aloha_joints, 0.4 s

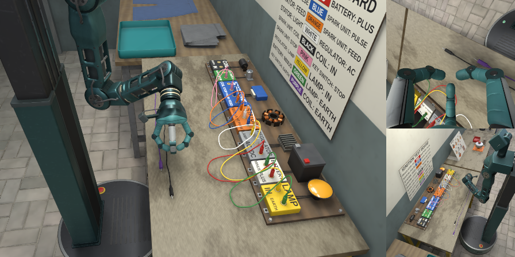R joints 19 -9 131 -63 -89 -123, 285 -241 106, 0 -46 -89, 8 88 -46, 24, tips 0 -20 137, 17 10 136, -17 10 136. Torso joints 698. Base. Camera 233 -894 755, 13 75 -65, 99 -14 3
[0.331, -0.157, 2.285, -1.093, -1.558, -2.148, 0.16, 0.000, -0.020, 0.137, 0.017, 0.010, 0.136, -0.017, 0.010, 0.136, 0.698, 0.000, 0.000, 0.000]

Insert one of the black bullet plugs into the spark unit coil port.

[0.449, -0.264, 2.073, -1.170, -1.222, -1.944, 0.16, 0.000, -0.020, 0.136, 0.018, 0.010, 0.136, -0.017, 0.010, 0.136, 0.698, 0.000, 0.000, 0.000]
